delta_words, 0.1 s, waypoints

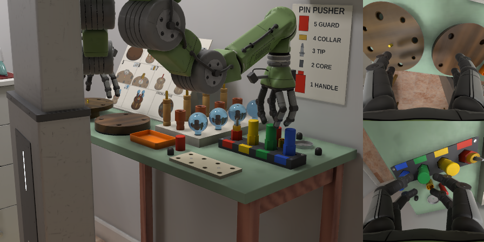R 252 345 1329, 0 100 1, -43 0 90, 38, tips 19 -28 146, 18 27 146, -18 22 145, -18 -22 145. L -282 340 1710, 0 100 0, 77 0 -64, 126, tips 18 74 147, 18 -74 147, -18 -74 147, -18 74 147. Base. Camera 448, 0 25 97, 100 0 0

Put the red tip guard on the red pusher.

R left 47 up 3 near 28 ccw 2 close 4t500502500i500499500m500503502r500497501 L left 1 up 1 tipaway 0 B500500500
